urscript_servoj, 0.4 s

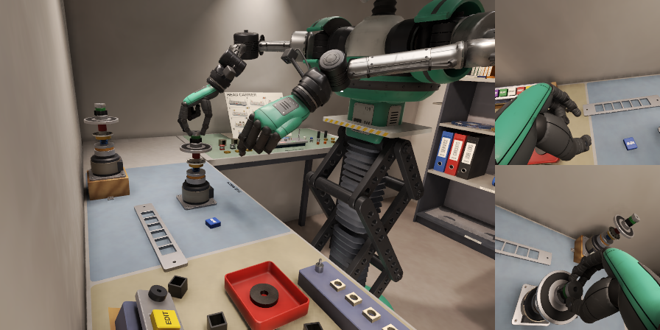R joints 93 47 -103 108 49 -74 89, 523 -166 226, 0 1 -100, 95 -32 0, 21, tips 14 28 124, 25 64 125, 6 65 125, -10 43 56, -22 42 51. L joints 86 64 -98 120 -137 48 -80, 503 139 249, 13 -47 -87, -97 -26 0, 19, tips 15 -23 124, 15 -70 126, 6 -43 74, -10 -41 66, -21 -39 59. Torso joints 349. Base. Camera 798 660 408, -46 -83 -31, -88 47 5
servoj([1.6244, 0.8268, -1.7982, 1.8918, 0.8559, -1.2916, 1.5596]) # right
rq_move(199) # right
set_thumb([0.014, 0.028, 0.124]) # right
set_index([0.025, 0.064, 0.125]) # right
set_middle([0.006, 0.065, 0.125]) # right
set_ring([-0.010, 0.043, 0.056]) # right
set_little([-0.022, 0.042, 0.051]) # right
servoj([1.5003, 1.1128, -1.7036, 2.0939, -2.3851, 0.8427, -1.4023]) # left
rq_move(204) # left
set_thumb([0.015, -0.023, 0.124]) # left
set_index([0.015, -0.070, 0.126]) # left
set_middle([0.006, -0.043, 0.074]) # left
set_ring([-0.010, -0.041, 0.066]) # left
set_little([-0.021, -0.039, 0.059]) # left
set_torso([0.349])
set_base([0.000, 0.000, 0.0000])

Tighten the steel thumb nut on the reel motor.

servoj([1.5769, 0.6684, -1.7376, 1.7839, 0.9077, -1.6337, 1.9594]) # right
rq_move(239) # right
set_thumb([0.018, 0.054, 0.114]) # right
set_index([0.022, 0.050, 0.121]) # right
set_middle([0.006, 0.050, 0.119]) # right
set_ring([-0.011, 0.043, 0.055]) # right
set_little([-0.022, 0.042, 0.050]) # right
servoj([1.5005, 1.1160, -1.7032, 2.1003, -2.3880, 0.8451, -1.3994]) # left
rq_move(205) # left
set_thumb([0.015, -0.022, 0.124]) # left
set_index([0.015, -0.069, 0.125]) # left
set_ring([-0.010, -0.041, 0.065]) # left
set_base([0.000, 0.000, -0.0004])
